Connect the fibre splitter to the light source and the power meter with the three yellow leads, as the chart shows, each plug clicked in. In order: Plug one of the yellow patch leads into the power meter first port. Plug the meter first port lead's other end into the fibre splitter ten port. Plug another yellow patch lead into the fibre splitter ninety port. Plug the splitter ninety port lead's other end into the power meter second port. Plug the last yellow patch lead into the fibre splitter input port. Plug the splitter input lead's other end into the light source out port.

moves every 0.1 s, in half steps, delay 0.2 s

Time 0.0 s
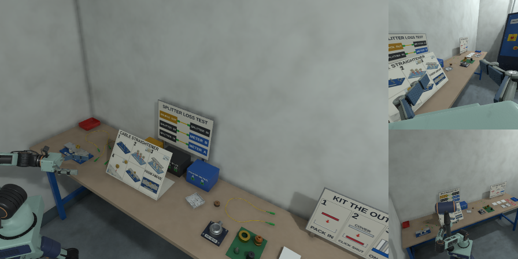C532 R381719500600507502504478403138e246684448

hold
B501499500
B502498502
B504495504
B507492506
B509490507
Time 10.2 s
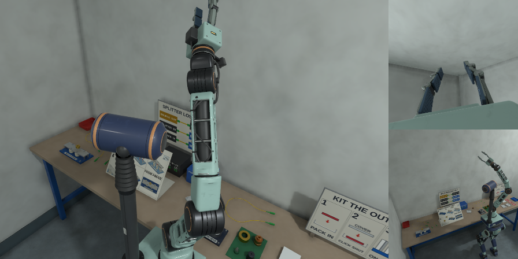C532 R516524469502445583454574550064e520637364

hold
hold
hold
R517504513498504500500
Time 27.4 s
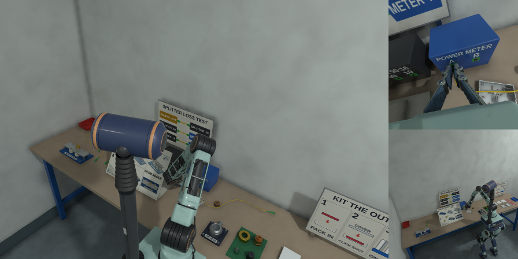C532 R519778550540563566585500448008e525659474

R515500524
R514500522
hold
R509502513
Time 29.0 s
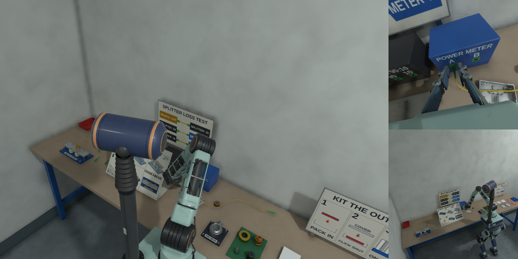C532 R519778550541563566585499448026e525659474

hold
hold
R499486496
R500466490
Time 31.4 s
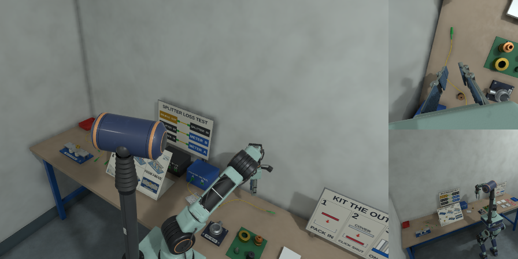C532 R613758512514599499495500400034e567659440

R601556483504522511500
R585560488503518507500
R561558490503512504500
R538554495502508502500
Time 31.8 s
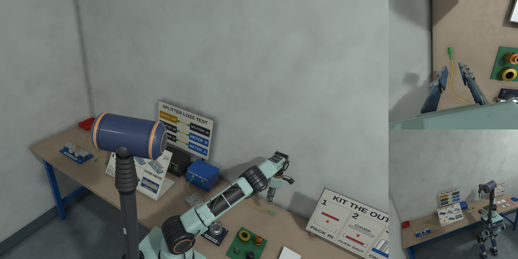C532 R636769507502600499477500403034e580681444

R520538500
R508524500500502498500
R502510502
hold
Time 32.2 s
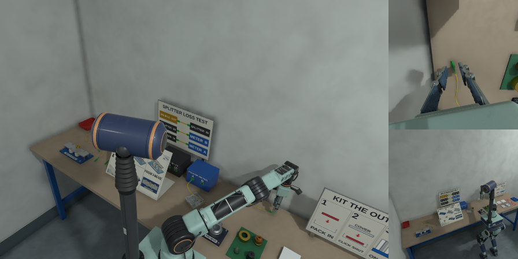C532 R643779506499600500472500404034e582691446

hold
hold
R496508503498500492492
R491516504495500485500
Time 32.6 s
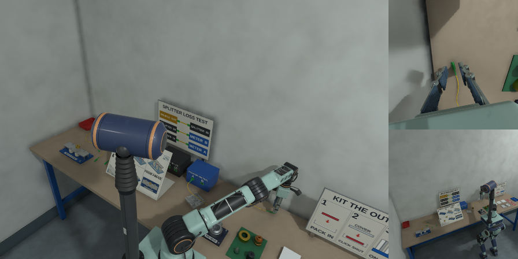C532 R643780506500600500471500404034e582691446

R483520507492500477500e480458504
R481520508490500471500
R481522506492498469500
R483520505493498473500
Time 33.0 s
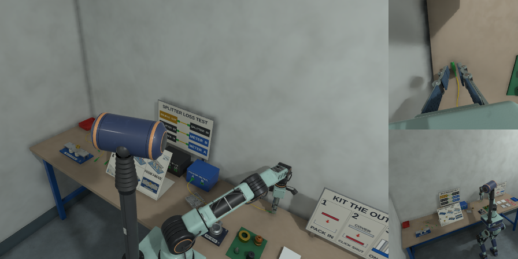C532 R641784507513599496471500404026e578683448

R490518502495500483500
R496516503
R498512500500500498500
R498508500
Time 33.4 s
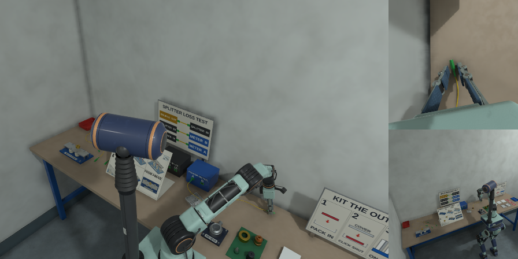C532 R638788508530595492472500404026e574678452

R498506500
hold
R500506500500500502474
hold
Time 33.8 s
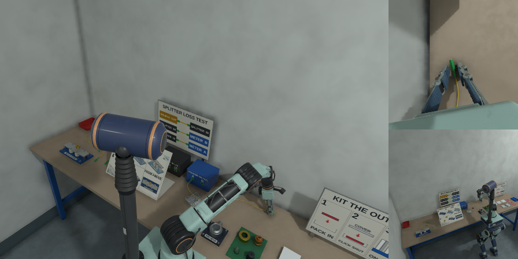C532 R638789508530595492472501404026e573678452

R500504502500500500500
hold
hold
hold
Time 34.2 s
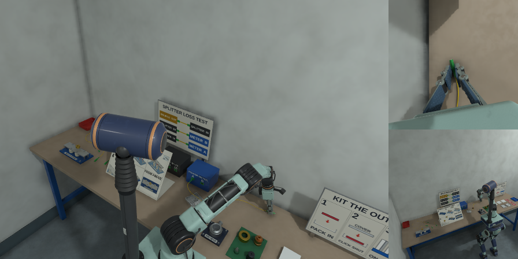C532 R638789508530595491472500404011e573679452

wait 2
R498488500
R498468500
R493434497500498500500
R487408496500496500500
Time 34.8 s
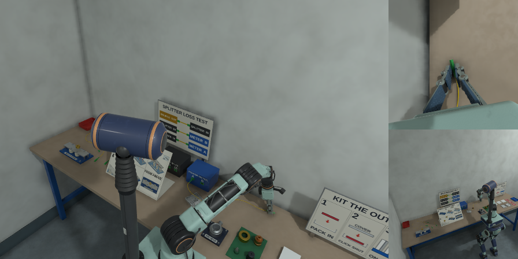C532 R638788508530595492472500404011e573676452

R477392494500492502500
R468386490498488502500
R455386488498486500500
R444390486496482501500
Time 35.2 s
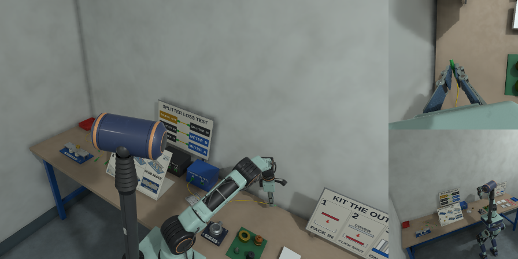C532 R634767507530595494477501403011e567662445

R436396486496480503500
R430404485496478503500
R420408485496476501500
R413414484494474501500e436444453
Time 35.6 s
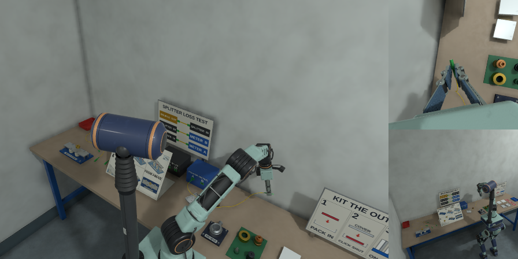C532 R622744504531595497491500400011e554645435

R408420485494472501500e434450454
R402428488494472501500
R395434492494472499500
R391444496494474499500
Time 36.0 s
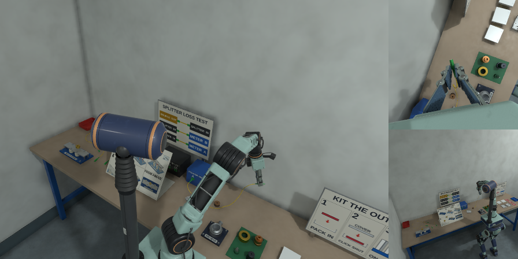C532 R603726501533595500511496401011e538634425

R386456502494474499500
R383466506494474499500
R378482513496476499500
R378496521500476500500
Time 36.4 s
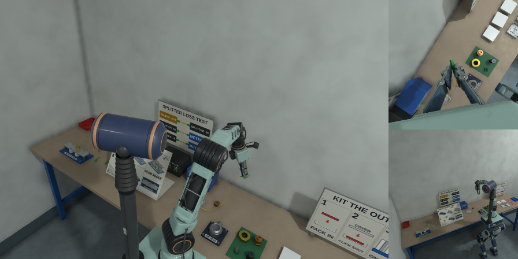C532 R579714500534594503530492405011e520627418

R382514531507476503500
R385528536511476506500
R392540543516476511500
R398550550521476516500
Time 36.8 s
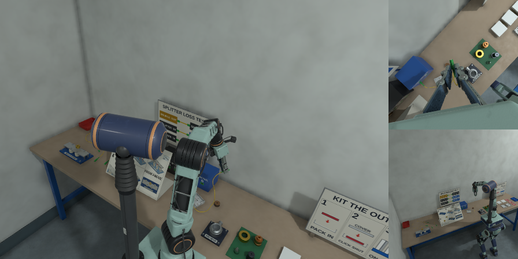C532 R552715505533594511547494412011e508625415

R407560555527476521500
R413566557529476525500
R422570560530476527500
R427574563530478529500
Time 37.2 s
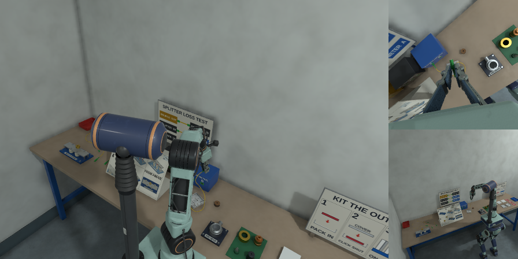C532 R531726515519593531561514422011e507625415

R433576564530478531500
R435580563528480531500
R439582563526482532500
R437586565524482530500
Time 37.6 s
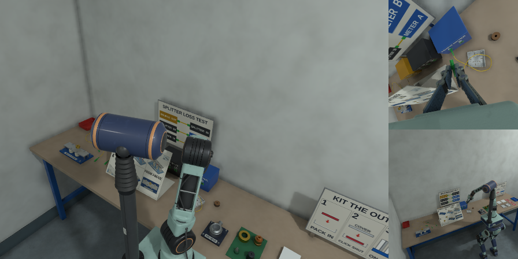C532 R515743528492586551567542439011e525629426

R439586565522482528500
R440586560517486525500
R447584555514490522500
R453578550511492516500e548604580
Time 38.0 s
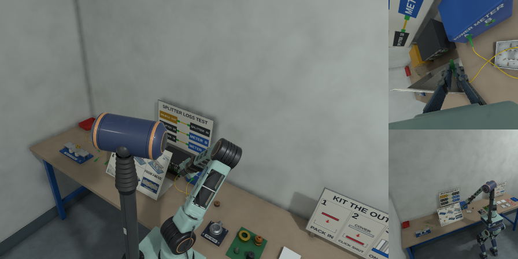C532 R500761542467573560563564456011e553650447

R461564540506494509500e517578566
R467552531503498506500
R481536520
R488522511
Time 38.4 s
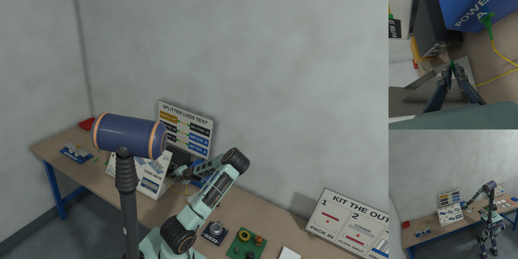C532 R490776552457565562558573464011e559669462

R495510505
hold
hold
hold
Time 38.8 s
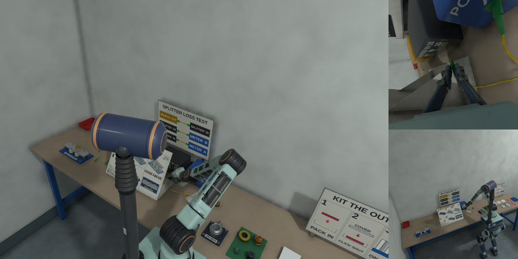C532 R488780554457564563557574464011e558671465

R504500509500498500500
R508500521
R510498529
R510498531
R512498528502500500500
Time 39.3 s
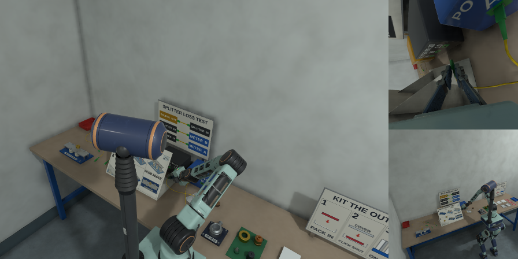C532 R489780557456564563557574465011e559673465

R511498526
R510498522
R510500519
R509500515
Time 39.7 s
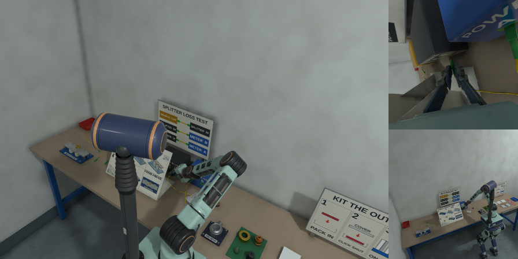C532 R491780563456564563558574465011e559676467

R509500513
R505500507
hold
hold
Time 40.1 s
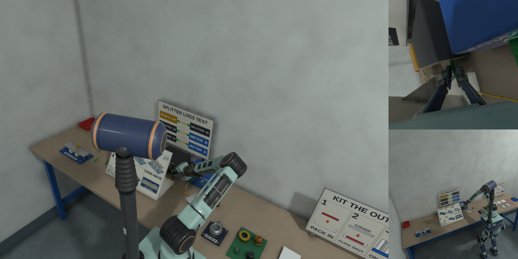C532 R493780566456564563558574465011e560677467

R509500513
R514500520
R517498523
R517498525
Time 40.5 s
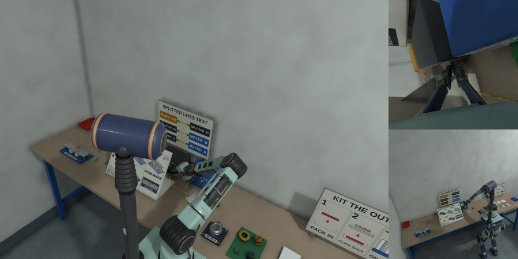C532 R493780567455564562558574465011e561678467

R517496527
R517496523506504497500
R514496518
R508496511
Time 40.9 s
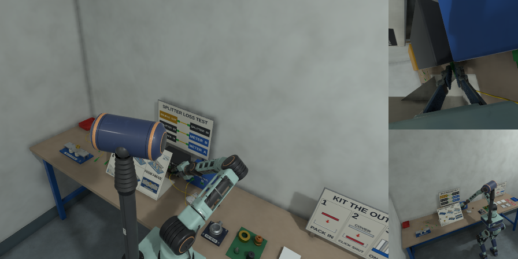C532 R493780567454565560558574465011e562680467

R505496507
R505496503
hold
hold
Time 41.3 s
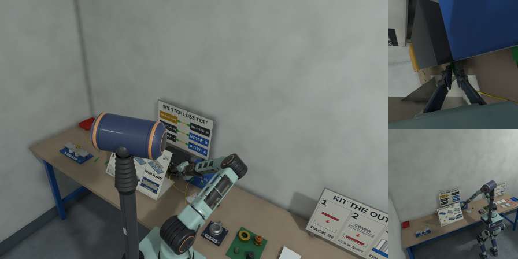C532 R493780567455564562558574466011e561678467

R505496505498496502500
R505496505494492503500
R505496505493490503500
R505496505494492503500
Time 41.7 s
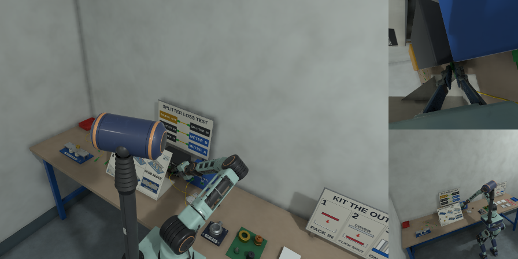C532 R493780567452565558558574465011e563681466

R503498506498496502500
R503498506
hold
hold
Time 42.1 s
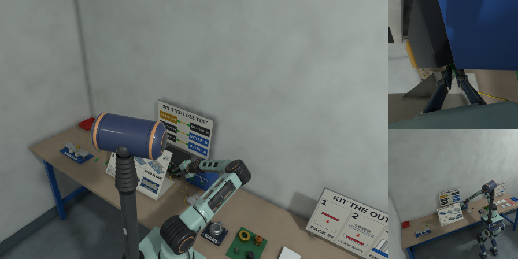C532 R494780567448566554558574465011e566685466

R503498506498502502500
R503498507494502503500
R506498511
R512500518
R515500524
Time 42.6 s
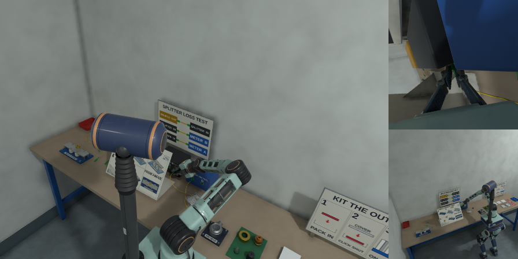C532 R494780567447567552557573463011e566686466

R517500527
R517498527
R515498526
R512498518
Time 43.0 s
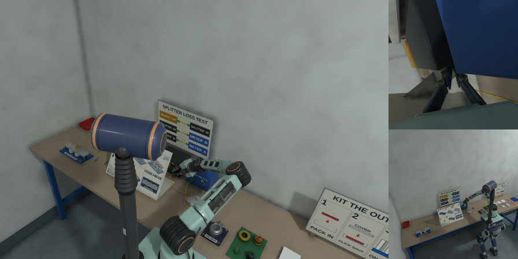C532 R494780568446568550557573463011e567688466

R506498511
R503498507
R503498506
hold
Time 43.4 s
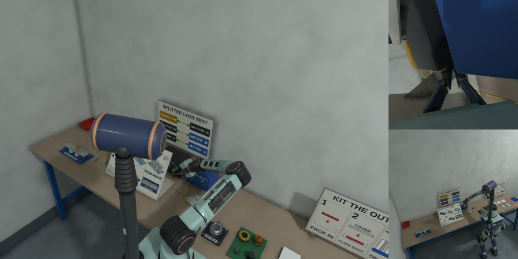C532 R494780568447567552557573463010e567687466

hold
R505498507500504502500
R505500507501506506500
R506500509502506508500
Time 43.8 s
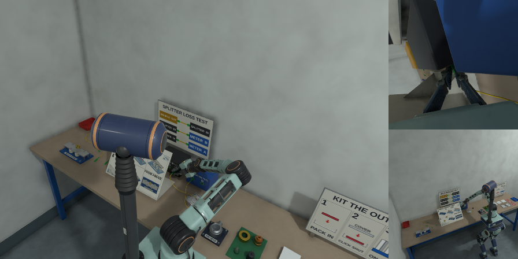C532 R494780568447567552556574463010e567687466

R506500511501506506500
R506498511500506502500
hold
hold
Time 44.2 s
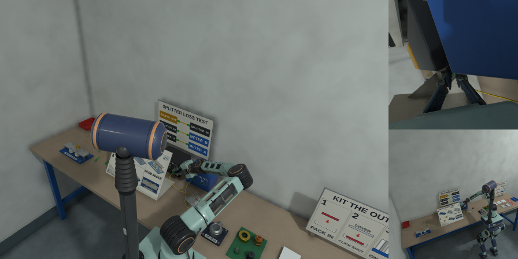C532 R494780568445564553552576461010e569690465

R505500505
R504500501502502500516
R504500499
hold
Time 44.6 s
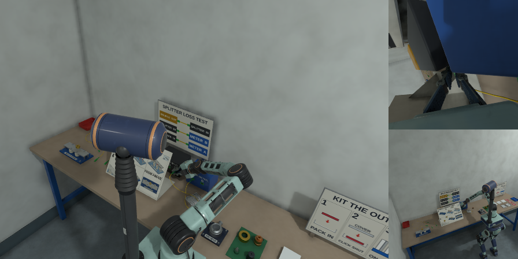C532 R494780568445564554551577461010e569690464

hold
hold
hold
R498500500495498497500
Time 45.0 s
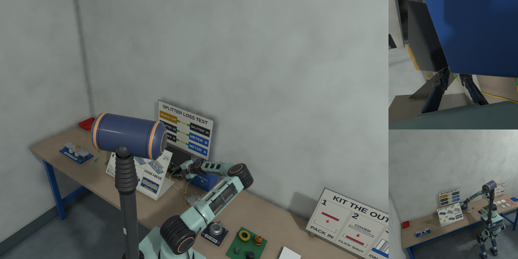C532 R495780568446564554551576461026e569689464

R498498500493496493500
R496498503487492486500
R494498501479490477500e430442536
R491496504474490472500
R491496504474490470500
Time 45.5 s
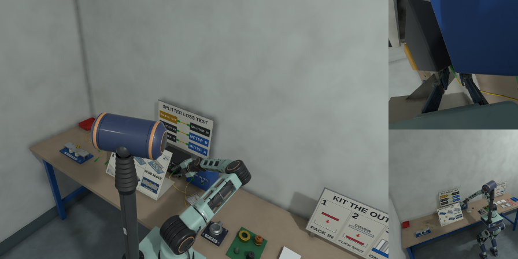C532 R494780568449572547559569458026e560681469

R494498503474492468500
R494498503475494466500
R493498503475494466500
R493498503475496464500
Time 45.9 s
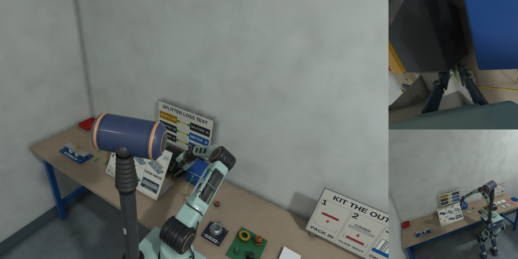C532 R493779568464589528575545451026e541673478

R494500503479498465500
R492500502482498469500
R494502499485500474500
R496502501488500480500
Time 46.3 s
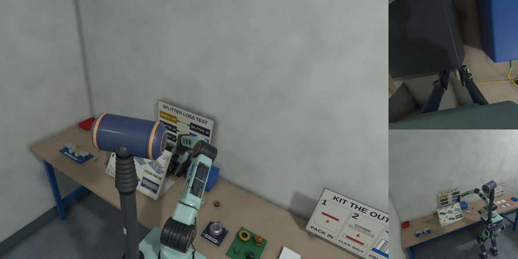C532 R492778569487599511584517448026e523675485

R500502500493500485500
R500502500496500491500
hold
hold
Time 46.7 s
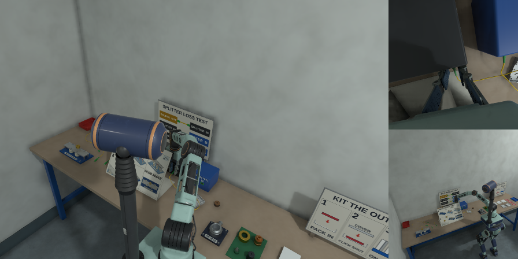C532 R491779569501600504585501447026e515678488

hold
hold
R502500500500500500474
hold
hold
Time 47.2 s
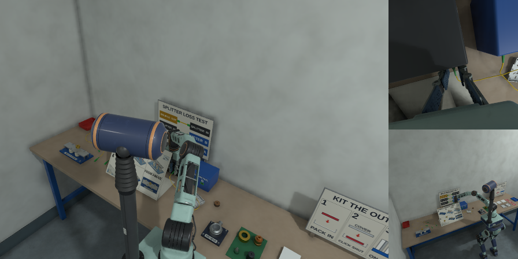C532 R491779569502600503585500447026e514679488

hold
hold
hold
hold
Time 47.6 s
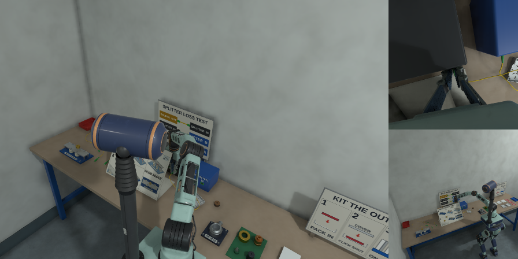C532 R491779569502600503585500447009e514679488

R503500504
R505500507
hold
hold
R509500515
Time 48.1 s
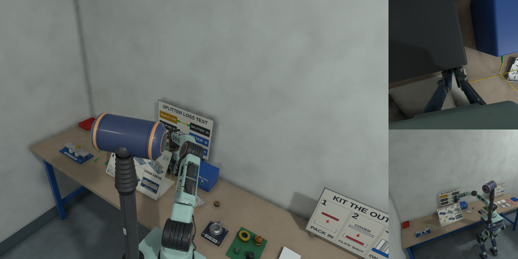C532 R491779569502600503585500447009e514679488

R514500522
R517500527
R517500525
R514500522
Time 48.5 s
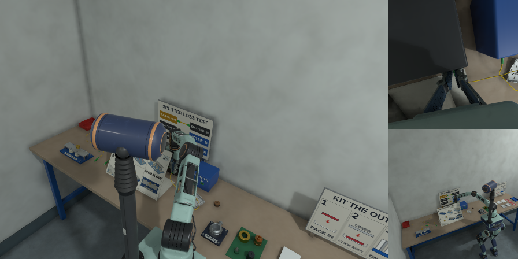C532 R492779570501600501585500447009e514682490

hold
R509500513
R502500502
R500500498
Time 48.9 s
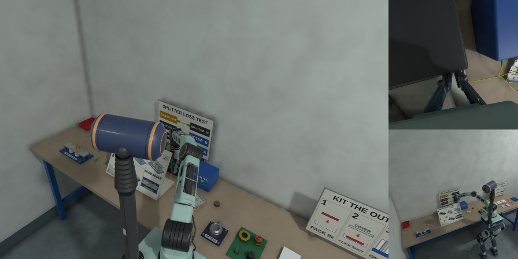C532 R492779571501600501585500447008e514682490

R497500494
hold
hold
R500500500500500500500
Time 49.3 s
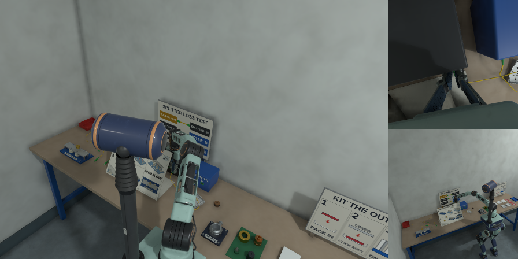C532 R492779570502600504585500447008e515679488

hold
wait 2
R500500498500500500517
hold
hold
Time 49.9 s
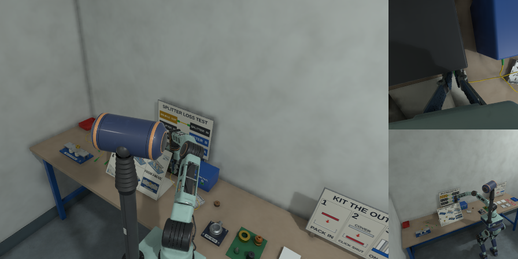C532 R492779570502600504585500447008e515679488

hold
hold
hold
R497484496498500500500
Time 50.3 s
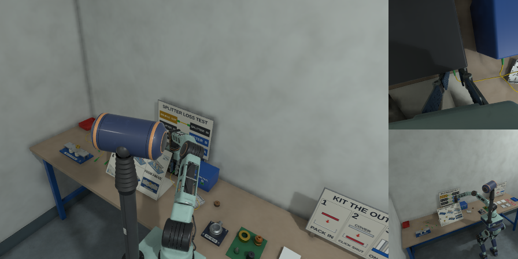C532 R492779570502600504585500447026e515679488

R495464495498504500500
R495434493496516501500
R495414493494530501500
R497414494496544503500
R499430494496556503500
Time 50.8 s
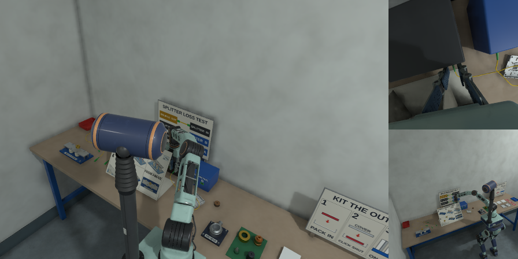C532 R491769569502600502580500440026e513674486

R499442496496560503500
R497452496496560501504
R499462494498558500500
R499470496500552500500
